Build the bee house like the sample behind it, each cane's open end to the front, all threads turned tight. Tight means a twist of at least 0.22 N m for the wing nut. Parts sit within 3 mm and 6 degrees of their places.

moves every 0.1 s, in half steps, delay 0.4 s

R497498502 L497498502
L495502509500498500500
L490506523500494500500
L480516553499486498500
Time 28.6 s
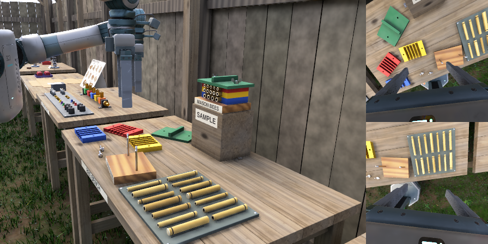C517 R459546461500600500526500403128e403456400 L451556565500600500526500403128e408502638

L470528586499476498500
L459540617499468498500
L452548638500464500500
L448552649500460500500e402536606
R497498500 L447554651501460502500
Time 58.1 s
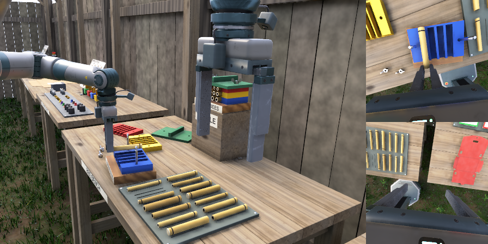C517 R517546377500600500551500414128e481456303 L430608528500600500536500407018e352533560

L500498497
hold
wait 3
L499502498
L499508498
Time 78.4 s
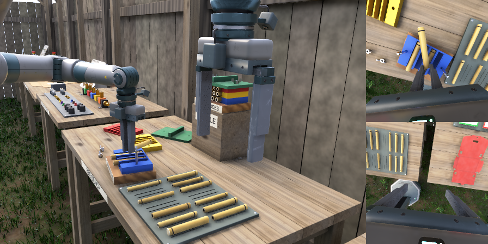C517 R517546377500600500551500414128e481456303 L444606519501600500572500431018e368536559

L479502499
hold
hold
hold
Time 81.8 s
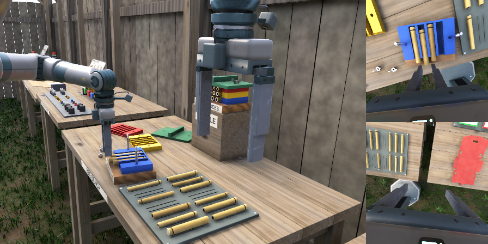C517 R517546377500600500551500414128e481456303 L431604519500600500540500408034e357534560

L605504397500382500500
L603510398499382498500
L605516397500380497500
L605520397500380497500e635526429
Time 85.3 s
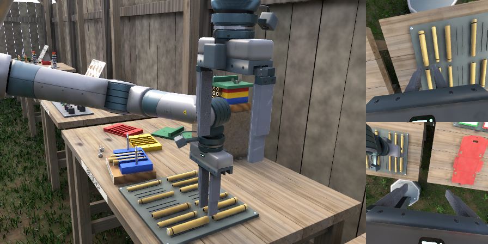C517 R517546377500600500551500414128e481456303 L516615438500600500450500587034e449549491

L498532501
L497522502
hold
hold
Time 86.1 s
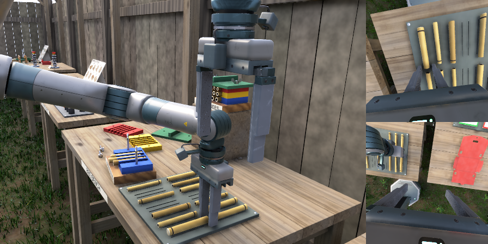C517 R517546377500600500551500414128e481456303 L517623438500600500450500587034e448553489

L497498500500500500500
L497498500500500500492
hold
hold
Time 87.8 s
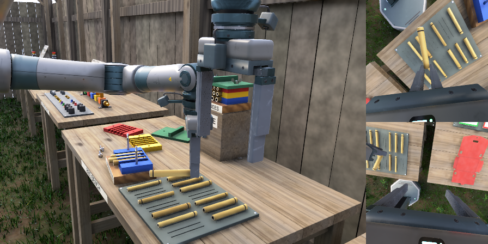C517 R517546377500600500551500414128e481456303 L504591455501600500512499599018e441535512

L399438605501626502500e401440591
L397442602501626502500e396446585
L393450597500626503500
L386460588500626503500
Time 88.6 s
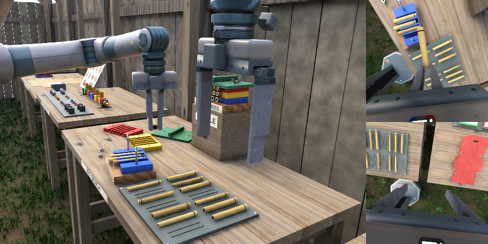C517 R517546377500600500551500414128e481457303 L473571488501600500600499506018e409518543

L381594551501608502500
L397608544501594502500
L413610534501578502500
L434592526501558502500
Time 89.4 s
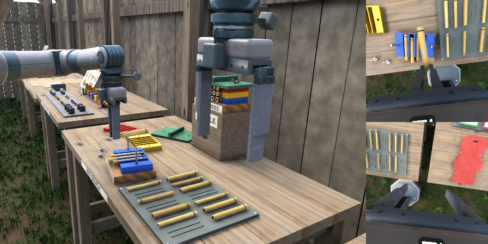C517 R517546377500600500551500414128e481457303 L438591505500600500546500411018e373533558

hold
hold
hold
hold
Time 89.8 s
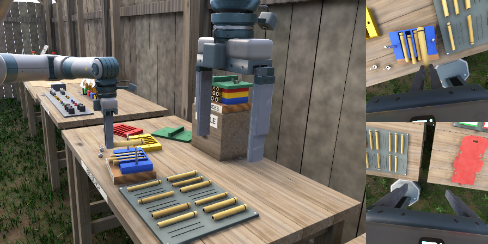C517 R517546377500600500551500414128e481457303 L435597507500600500536500407018e368535559

hold
L499498496
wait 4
L497514500
L497534500
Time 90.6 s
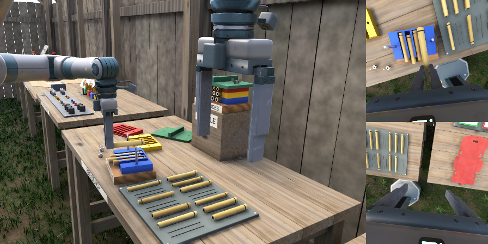C517 R517546377500600500551500414128e481457303 L435597506500600500536500407018e369535559

L496562501
L497580502e494536495
L496578501
L497564500
L499550498
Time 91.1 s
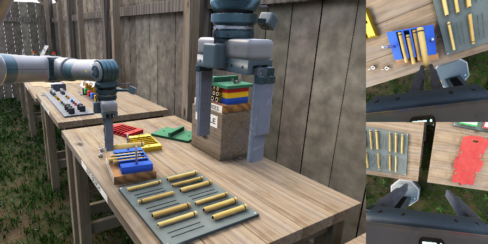C517 R517546377500600500551500414128e481457303 L435601506500600500536500407018e368538559

L499538498
L499526498
L497514500500500500510
L499504498500500500509
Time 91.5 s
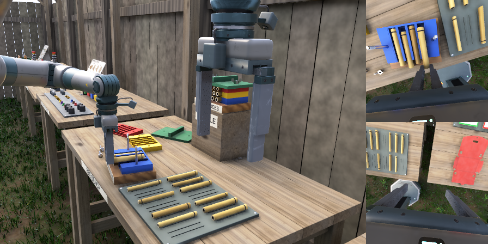C517 R517546377500600500551500414128e481456303 L435613506500600500536500407018e367543558

hold
hold
hold
hold
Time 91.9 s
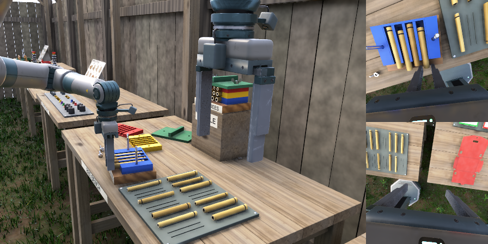C517 R517546377500600500551500414128e481456303 L435616506500600500536500407027e367545558

L488500497
L478500494
L467500503
L462500516500500500519
L466500528
L476498534
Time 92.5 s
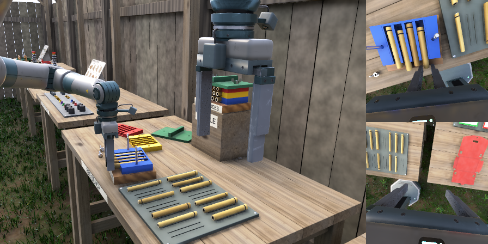C517 R517546377500600500551500414128e481456303 L434616506500600500536500407027e367545558

L495498529
L513498523
L526498518
L530498512
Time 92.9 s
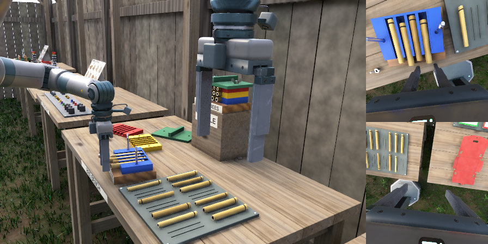C517 R517546377500600500551500414128e481456303 L429617509500600500536500407046e360544559

L522498509
hold
L504498502
hold
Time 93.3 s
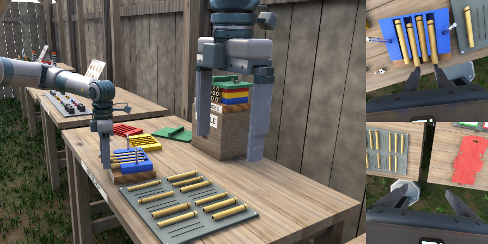C517 R517546377500600500551500414128e481456303 L431617513500600500536500407046e360544559

hold
hold
L493498498
L489494496
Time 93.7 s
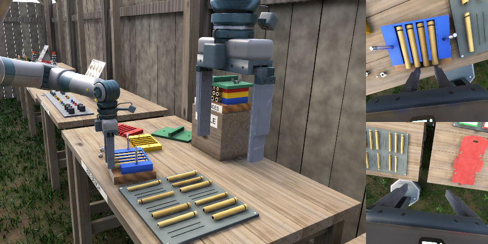C517 R517546377500600500551500414128e481456303 L433616513500600500536500407046e362544558

L489482496
L493466498
L498434504502496499500
L503406513502490499540
L512390541500474500540e492444509
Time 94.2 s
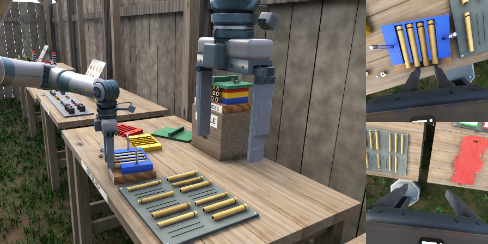C517 R517546377500600500551500414128e481456303 L433616513500600500536500407046e361543559

L518392572500456500540e486440508
L527414608500436500540
L532440630500422500522
L535464644500414500500
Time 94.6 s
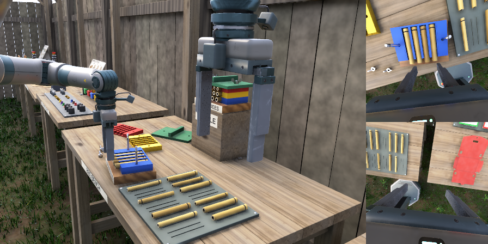C517 R517546377500600500551500414128e481456303 L433603515500600501541500409086e360538559

L539480649500412500500
L539500652502412499500
L537520650502412499500
L535542644502414499500
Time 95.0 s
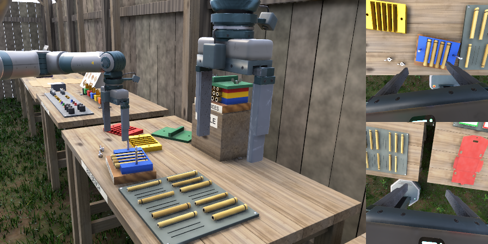C517 R517546377500600500551500414128e481456303 L438592534500600500572500431128e357531560

L534560640503418500500
L535574634503420500500
L534582630503424500500
L531582622504428499500
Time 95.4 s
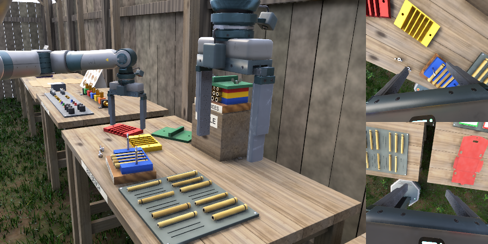C517 R517546377500600500551500414128e481456303 L445594558500600499596500473128e360532560

L526578609504436499500
L521562587504448499500
L515546562504462499500
L510526535504478499500
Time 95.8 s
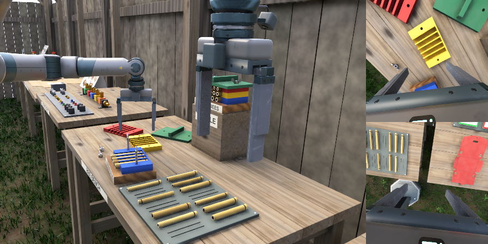C517 R517546377500600500551500414128e481456303 L450606579499600498599501516128e368537559

L505512516
hold
hold
hold
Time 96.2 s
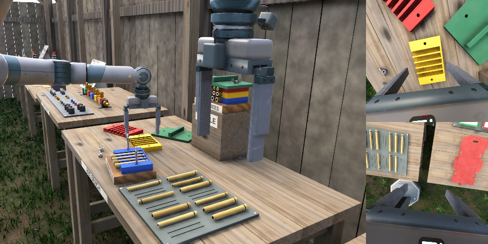C517 R517546378500600500551500414128e481456303 L453614591500600499592501540128e376540557

L499510498500500500500
L500520500
L499536498
L499544498
L499546498
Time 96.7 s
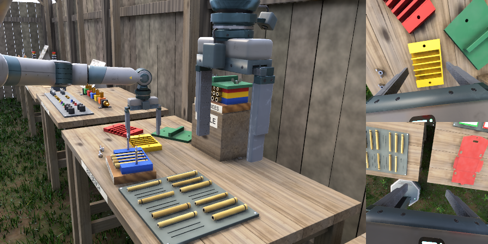C517 R517546377500600500551500414128e481456303 L454615592500600501591500542128e376541556

L499540498
L499528498
hold
hold
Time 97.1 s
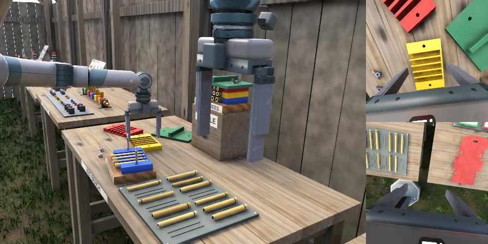C517 R517546377500600500551500414128e481456303 L454621592500600500591500542128e377544556

hold
L499496498500500500470
hold
L499498498
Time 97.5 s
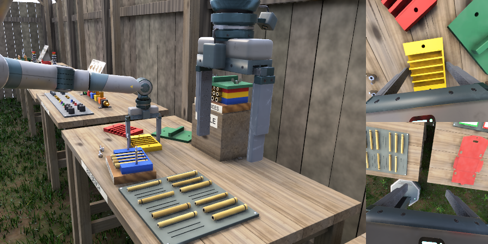C517 R517546377500600500551500414128e481456303 L454626592500600500591500542128e378545555

hold
hold
hold
L499486496
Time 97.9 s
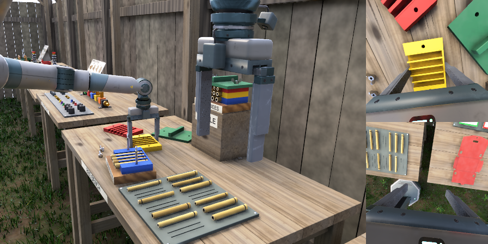C517 R517546377500600500551500414128e481456303 L454626592500600500591500542109e378545555

L501470492
L503442475
L509422453
L516410422499502498500
L522410397e493464508
L526418379498504501500e501464504
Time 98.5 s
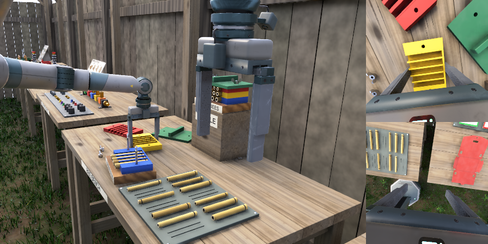C517 R517546378500600500551500414128e481456303 L454622591500600500591500542110e377544556

L530428368498504501500e513474500
L531438363498504501500e520484497
L533444359499504498500e529486495
L533448356499504498500
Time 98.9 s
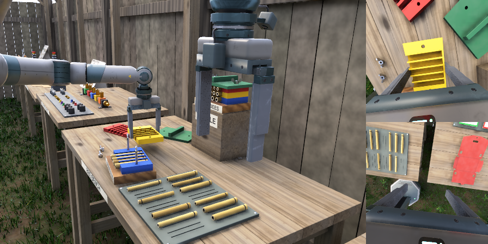C517 R517546377500600500551500414128e481456303 L458609578500600501591499541110e374538557

L531450357498504501500
L530452366498504501500
L527458378498504501500
L521468403
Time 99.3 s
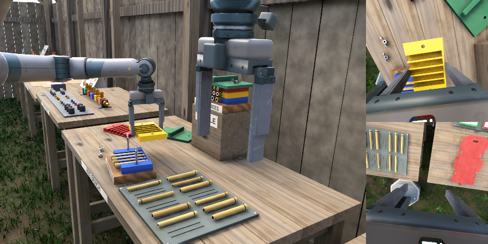C517 R517546377500600500551500414128e481456303 L463600556501600501592499539110e377535557

L514476429
L507484460
hold
hold
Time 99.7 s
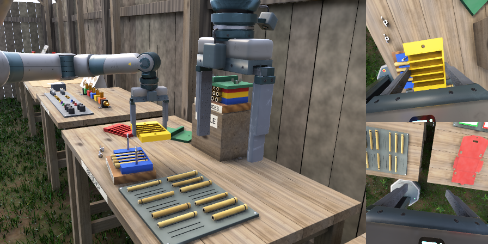C517 R517546377500600500551500414128e481456303 L467593536500600501593500537110e385533555

hold
L499498498
hold
L491498495
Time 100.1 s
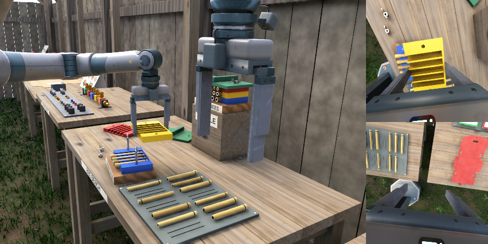C517 R517546377500600500551500414128e481456303 L469591531500600500593500537110e387533554

L477498490
L451498482500502500500
L424500473
L412500467
L417500468
L439500476
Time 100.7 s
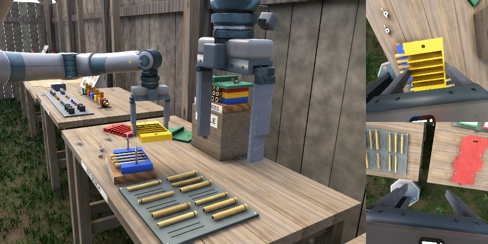C517 R517546377500600500551500414128e481456303 L467591530500600500593500537110e385533555

hold
L485506494
L495516496
L498526497
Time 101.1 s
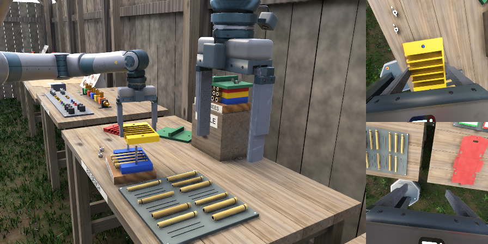C517 R517546377500600500551500414128e481456303 L454592525501600500593499536110e375534558

L496532498
L499528498
hold
hold
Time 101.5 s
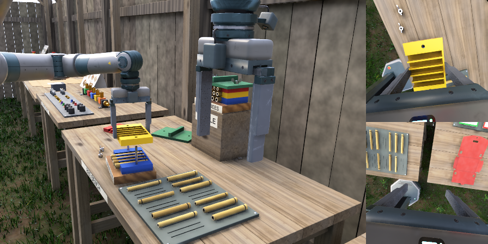C517 R517546377500600500551500414128e481456303 L452593524500600500593500536110e374535558

hold
hold
L497502500
L497506500
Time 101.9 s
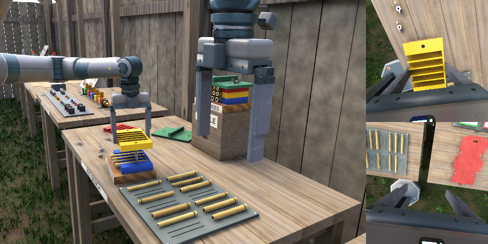C517 R517546377500600500551500414128e481456303 L452598524500600500593500536110e374537558

L498518501
L498532501
L500550500
L499562498e498526497
L499560498e502522496
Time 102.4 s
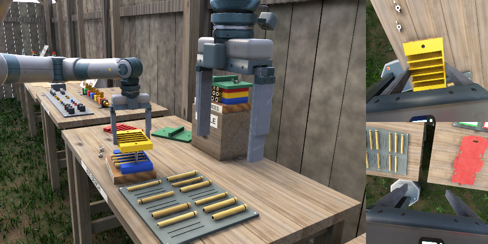C517 R517546377500600500551500414128e481456303 L452599524500600500593500536110e374537558

L497546500
L497528500
hold
hold
